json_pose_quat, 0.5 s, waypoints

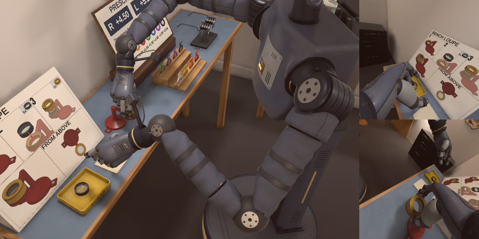R 543 -124 898, 0 0 -100, 22 98 0, 55, tips 14 11 124, 23 82 126, 6 81 126, -10 43 56, -22 42 51. L 631 106 963, 49 -60 -64, -77 -63 0, 40, tips 15 -9 124, 15 -85 125, 6 -43 74, -10 -40 66, -21 -39 59. Base. Camera 481 792 1702, -9 -72 -69, -99 13 0
{"right": {"position": [0.543, -0.124, 0.898], "rotation": [0.002, 0.111, 0.994, 0.000], "gripper": 0.055, "thumb": [0.014, 0.011, 0.124], "index": [0.023, 0.082, 0.126], "middle": [0.006, 0.081, 0.126], "ring": [-0.010, 0.043, 0.056], "little": [-0.022, 0.042, 0.051]}, "left": {"position": [0.631, 0.106, 0.963], "rotation": [0.182, 0.819, -0.387, 0.383], "gripper": 0.040, "thumb": [0.015, -0.009, 0.124], "index": [0.015, -0.085, 0.125], "middle": [0.006, -0.043, 0.074], "ring": [-0.010, -0.040, 0.066], "little": [-0.021, -0.039, 0.059]}, "base": [0.000, 0.000, 0.000]}

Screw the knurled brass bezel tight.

{"right": {"rotation": [0.002, -0.256, 0.967, 0.000], "gripper": 0.067, "thumb": [0.014, 0.005, 0.124], "index": [0.024, 0.088, 0.126], "middle": [0.006, 0.088, 0.126], "ring": [-0.010, 0.041, 0.060], "little": [-0.021, 0.040, 0.055]}, "left": {"thumb": [0.015, -0.008, 0.124], "index": [0.016, -0.085, 0.125], "middle": [0.006, -0.044, 0.074], "ring": [-0.010, -0.041, 0.066]}}
